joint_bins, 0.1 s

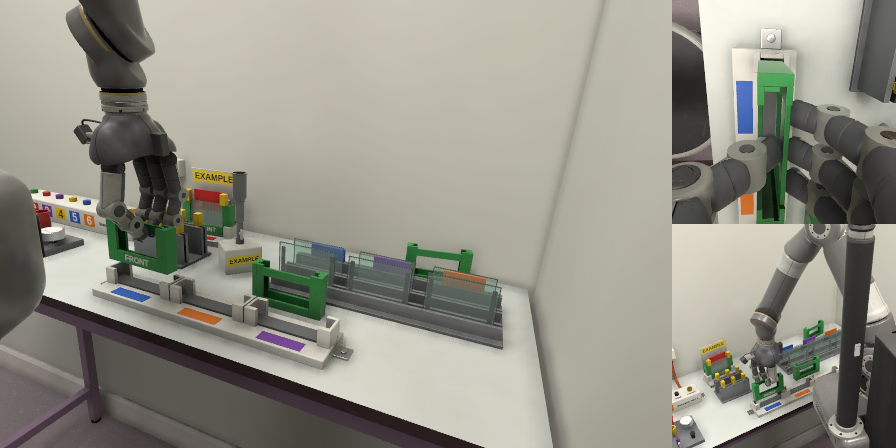R joints -36 23 6 130 -18 26 29, 385 273 120, 9 3 -100, 96 27 10, 0, tips 0 -12 175, 30 9 178, 0 9 178, -30 9 178. Torso joints 820. Camera 98 -325 328, 76 58 -30, 62 -78 7

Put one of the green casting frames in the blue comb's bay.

126 130 126 129 127 123 132 1 128 128 128 128 128 128 128 128 128 128 128 128 128
